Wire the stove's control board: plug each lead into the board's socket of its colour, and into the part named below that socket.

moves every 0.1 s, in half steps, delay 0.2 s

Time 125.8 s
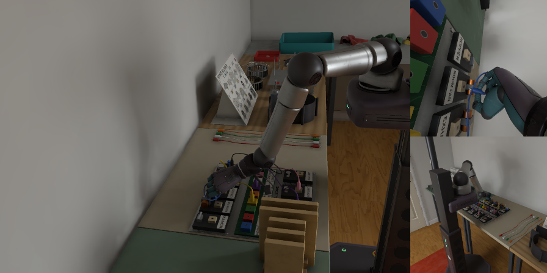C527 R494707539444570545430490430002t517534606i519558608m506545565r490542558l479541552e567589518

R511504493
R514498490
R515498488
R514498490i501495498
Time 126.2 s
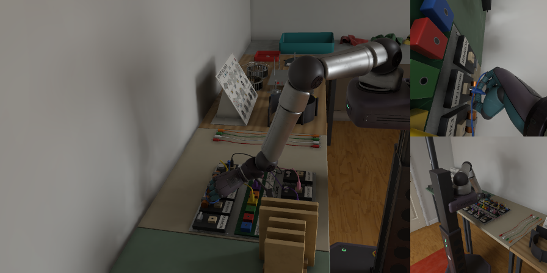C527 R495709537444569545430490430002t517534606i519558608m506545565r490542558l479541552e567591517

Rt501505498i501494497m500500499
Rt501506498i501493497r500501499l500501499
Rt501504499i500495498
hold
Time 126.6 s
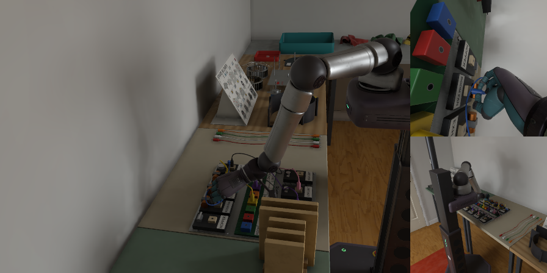C527 R497709535444569545430490430002t517534606i519558608m506545565r490542557l479541552e568591516

Rr500500501l500499501
R502500501t502508496i502492495m500500501
Rt502512494i502488493
Rt503514493i503487492m500500499
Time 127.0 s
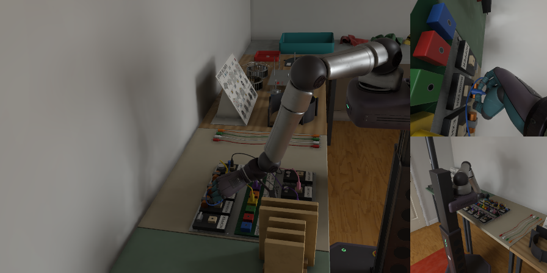C527 R497709535444569545430490430002t517534607i518557609m506545564r490543557l478542551e568590516

R502502501t503517491i504484490r500500499l500501499
R502508501t503519489i504482488
R502516501t504522486i505480485
R504520501500502502500t504524484i505477483r499501499
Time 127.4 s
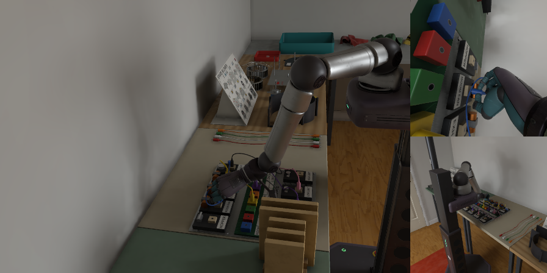C527 R497709535444569545430490430002t517534606i518557608m506545564r490542558l478541552e568591516

R504522499503502505500t505526482i506476481
R504520499502500501500t505527481i506474479m500500499
R502516501497500495500
R502512501494500491500t507526482
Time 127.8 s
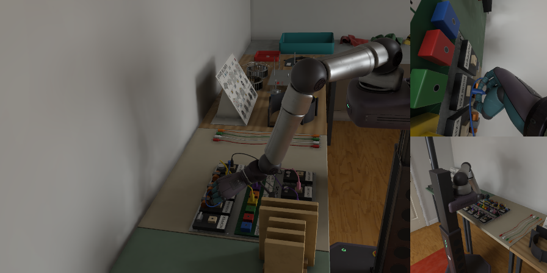C527 R497710536444568546429489430001t516535606i518558609m506545563r490543556l478542551e568593515

R502512501497500497500e501508498
R504508499502500501500e506514490
R504504499e506510490
R504502499e501502498
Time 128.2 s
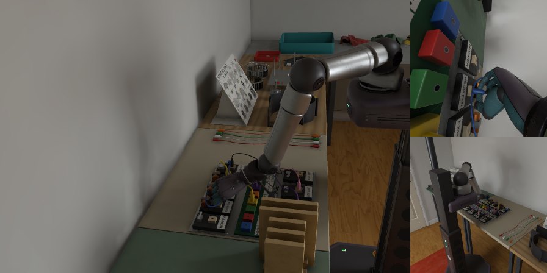C527 R497711536445571545429489430001t514535605i518558609m507545562r489543556l478542551e568593516

R502498500e501502498
Re501502498
hold
hold
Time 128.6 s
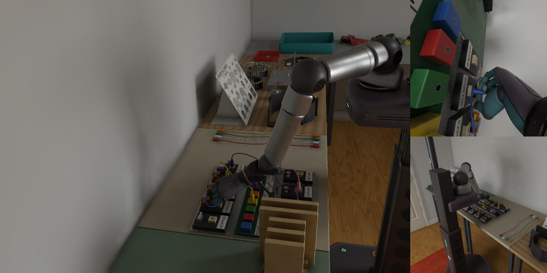C527 R497711536444569546429490430001t515535606i518558609m507545562r489543556l478542551e568593515

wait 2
Ri506474479
Rt505518489i504482486m500500503r500499502l501499501
R504500499t504504497i501497495m500498507r501498506l501499503
Rt503493500i499508498m500499507r501498508l501497506
Rt503491501i499509499m500500506r500499505l501498507
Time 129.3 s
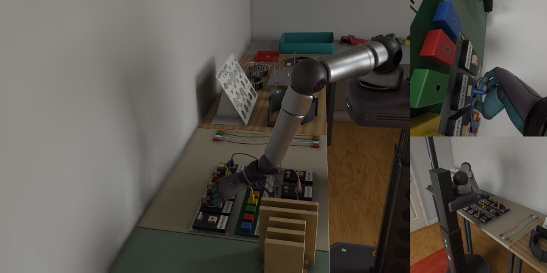C527 R497711536444569546429490430001t515535606i518558609m507545563r489543557l478542551e568593515

Rt502490502i499510500m500500506r500500503
Rt500496501i499504501r500500504l500500502
R500498502r500500504l500500501
R502494501i500499500r500500505
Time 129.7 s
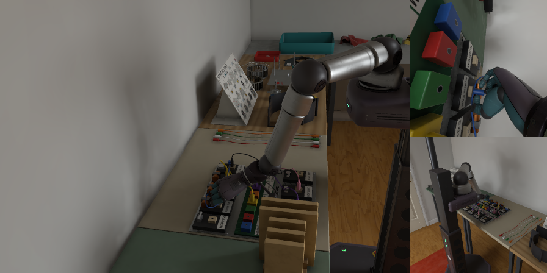C527 R498711535444569546429490430013t518527607i518566607m507544571r490541563l479539559e568593515

R507476496i500499500r499499503
R515454492498498499500m499501501
R522432488495492495500t500501500
R529420491491486488500r500500499
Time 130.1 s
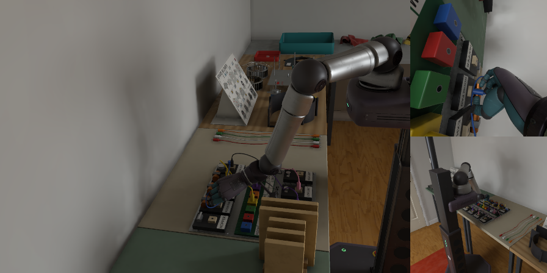C527 R498710535444569546429490430014t518527607i517567608m507543574r490540568l479539560e569592514

R534404497485476481500r501500498
R539394509481470476500
R546390534480466470500r500500498
R550394557479464468500
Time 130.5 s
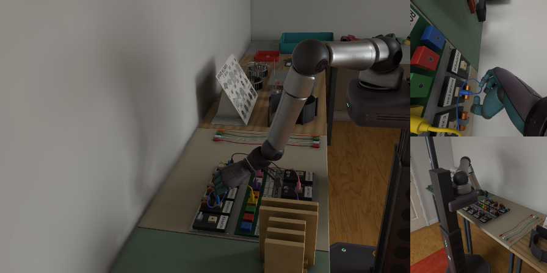C527 R502697533445574538434490425013t518527607i517567608m506544575r490540568l479539560e569576518

R547414587481462466500
R540438609483462465500e502428654
R535460629485462465500e497472610
R534476648486458460500e486508584
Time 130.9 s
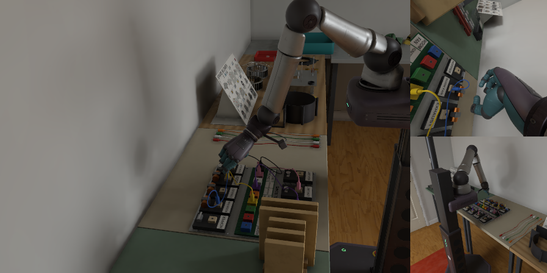C527 R510680539453587518450491414013t518528607i517567608m506544575r490540566l479539560e568552541

R537488662486454454500e471536580
R541500675491452449500e458564585
R545516676495452448500
R551538667499454449500
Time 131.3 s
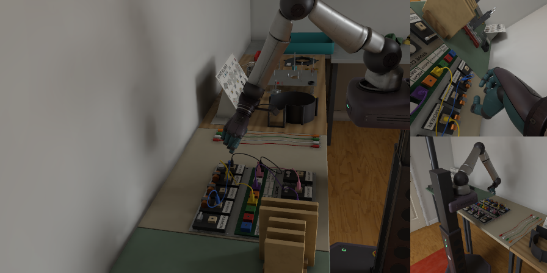C527 R516675562471596500471491405013t518528607i517567608m506544575r490540566l479539560e566550559

R556562645502456450500
R558584613507456453500
R554596581510458458500
R549598554511462464500
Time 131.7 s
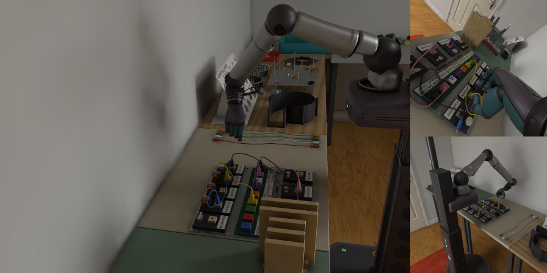C527 R525680590502600494496494400013t518528607i517567608m506544575r490540566l479539560e559567573

R542594535513466470500
R536584522511472477500
R530566513510480483500
R518540506506490490500
